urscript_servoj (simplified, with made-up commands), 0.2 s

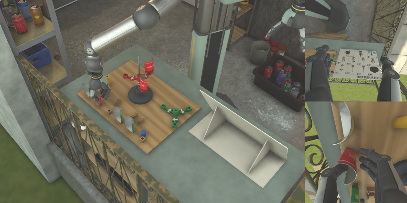R joints 66 62 144 53 57 9 34, 125 -787 60, -1 0 -100, -39 92 0, 16, tips 0 -18 145, 23 16 147, 0 15 147, -23 16 147. L joints 128 2 -110 94 -69 36 23, 483 -47 448, 0 0 -100, 93 38 0, 126, tips 0 76 145, 23 -74 147, 0 -74 147, -23 -74 147. Torso joints 888. Camera 1229 -951 1232, -62 25 -75, 38 92 0
right: servoj([1.1483, 1.0751, 2.5152, 0.9323, 0.9864, 0.1591, 0.5878])
right: rq_move(223)
right: set_thumb([0.000, -0.018, 0.145])
right: set_index([0.023, 0.016, 0.147])
right: set_middle([0.000, 0.015, 0.147])
right: set_ring([-0.023, 0.016, 0.147])
left: servoj([2.2308, 0.0404, -1.9269, 1.6319, -1.2014, 0.6368, 0.4061])
left: rq_move(0)
left: set_thumb([0.000, 0.076, 0.145])
left: set_index([0.023, -0.074, 0.147])
left: set_middle([0.000, -0.074, 0.147])
left: set_ring([-0.023, -0.074, 0.147])
set_torso([0.888])

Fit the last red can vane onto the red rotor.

right: servoj([1.0769, 1.0636, 2.5336, 0.8949, 1.0142, 0.1247, 0.6298])
right: rq_move(241)
right: set_thumb([0.000, -0.013, 0.145])
right: set_index([0.023, 0.011, 0.147])
right: set_middle([0.000, 0.010, 0.147])
right: set_ring([-0.023, 0.011, 0.147])
left: servoj([2.2295, 0.0409, -1.9263, 1.6352, -1.2006, 0.6344, 0.4085])
